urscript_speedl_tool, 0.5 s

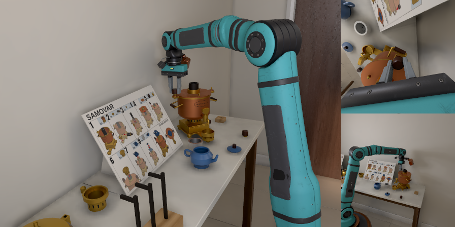R 7 343 1275, 0 100 0, -89 0 46, 27. Camera 564, -1 33 94, 100 4 0

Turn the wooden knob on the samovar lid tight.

speedl(in_tool([0.002, 0.000, -0.002, 0.00, 0.01, 1.92]), a=5)
rq_move(201)
